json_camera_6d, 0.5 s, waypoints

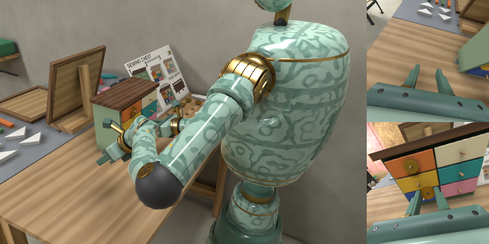R -139 10 1171, -88 -4 48, 45 -40 80, 33. L -254 117 968, -67 43 60, 44 -42 79, 41. Base. Camera 716, 5 -87 -49
{"right": {"position": [-0.139, 0.010, 1.171], "rotation": [-0.159, -0.914, -0.373, 0.451, -0.403, 0.796], "gripper": 0.033}, "left": {"position": [-0.254, 0.117, 0.968], "rotation": [-0.594, -0.799, -0.092, 0.442, -0.420, 0.792], "gripper": 0.041}, "base": [0.000, 0.000, 0.000]}

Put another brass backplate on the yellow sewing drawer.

{"right": {"position": [-0.167, 0.014, 1.156], "rotation": [-0.046, -0.888, -0.458, 0.443, -0.429, 0.787], "gripper": 0.023}, "left": {"position": [-0.254, 0.117, 0.968], "rotation": [-0.594, -0.799, -0.092, 0.443, -0.421, 0.792], "gripper": 0.041}, "base": [0.000, 0.000, 0.000]}
